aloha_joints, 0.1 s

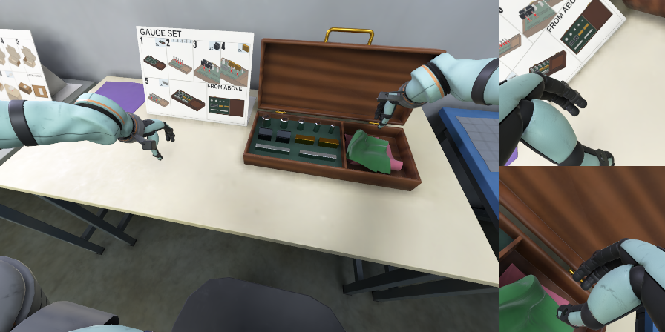R joints 106 55 -115 72 -101 45 -141, 667 -265 112, -6 0 -100, 100 -8 -6, 30, tips 13 18 105, 18 61 105, 3 61 105. L joints 77 99 -82 130 70 -57 82, 453 329 113, 0 0 -100, -100 0 0, 56, tips 13 -5 104, 18 -74 105, 3 -74 105. Torso joints 238. Base. Head 11 46. Camera 139 17 515, 58 14 -80, 20 -98 -3
[1.339, 1.727, -1.431, 2.261, 1.217, -0.989, 1.439, 0.70, 0.013, -0.005, 0.104, 0.018, -0.074, 0.105, 0.003, -0.074, 0.105, 1.846, 0.960, -2.005, 1.262, -1.770, 0.790, -2.467, 0.38, 0.013, 0.018, 0.105, 0.018, 0.061, 0.105, 0.003, 0.061, 0.105, 0.238, 0.000, 0.000, 0.000, 0.201, 0.800]

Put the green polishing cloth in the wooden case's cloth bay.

[1.339, 1.727, -1.431, 2.261, 1.217, -0.989, 1.439, 0.70, 0.013, -0.005, 0.104, 0.018, -0.074, 0.105, 0.003, -0.074, 0.105, 1.849, 0.963, -2.007, 1.271, -1.776, 0.790, -2.458, 0.37, 0.013, 0.017, 0.104, 0.018, 0.061, 0.105, 0.003, 0.061, 0.105, 0.238, 0.000, 0.000, 0.000, 0.200, 0.800]
